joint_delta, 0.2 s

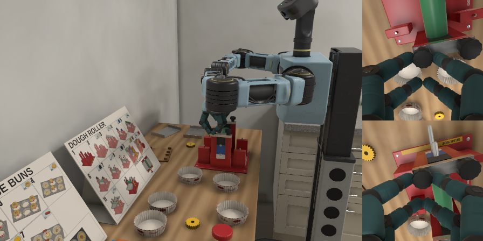R joints 93 33 -92 118 92 -88 -84, 371 -62 179, -1 0 -100, -98 20 1, 19, tips 18 -18 130, 19 17 131, -19 6 126, -19 -7 127. L joints 93 44 -92 124 92 -89 69, 369 111 178, 0 0 -100, -98 20 0, 20, tips 19 18 131, 19 -18 131, -19 -8 127, -19 9 127. Torso joints 706. Base. Camera 159 1257 612, 27 -91 -32, -96 -28 -2

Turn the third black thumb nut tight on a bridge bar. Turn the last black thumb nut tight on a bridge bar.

R513504488487504507822485t500509498i500487496m500499500r500501500 L501483500474502499151485t500494498i500509497m500498501r500501500 B500500500
